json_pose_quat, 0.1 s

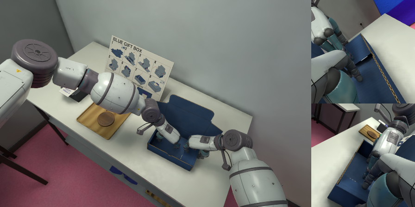R 664 -124 58, 0 1 -100, -6 100 1, 24, tips 21 27 154, 22 88 155, 9 54 93. L 655 9 23, 8 1 -100, -13 99 0, 44, tips 22 -14 153, 21 -101 155, 8 -54 93. Camera 264 -98 883, 53 28 -80, 54 -84 7
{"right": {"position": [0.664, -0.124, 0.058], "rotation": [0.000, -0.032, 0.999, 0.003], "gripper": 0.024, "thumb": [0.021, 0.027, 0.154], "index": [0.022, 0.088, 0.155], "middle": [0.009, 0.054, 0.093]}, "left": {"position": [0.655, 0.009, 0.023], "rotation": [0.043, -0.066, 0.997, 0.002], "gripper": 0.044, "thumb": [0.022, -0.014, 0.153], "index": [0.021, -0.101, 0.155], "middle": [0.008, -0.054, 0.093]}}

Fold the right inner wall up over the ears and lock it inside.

{"right": {"position": [0.667, -0.124, 0.054], "rotation": [0.000, -0.033, 0.999, 0.003], "gripper": 0.022, "thumb": [0.021, 0.029, 0.153], "index": [0.022, 0.088, 0.154]}, "left": {"position": [0.655, 0.011, 0.001], "rotation": [0.040, -0.070, 0.997, 0.002], "gripper": 0.029, "thumb": [0.026, -0.020, 0.153], "index": [0.021, -0.103, 0.155]}}
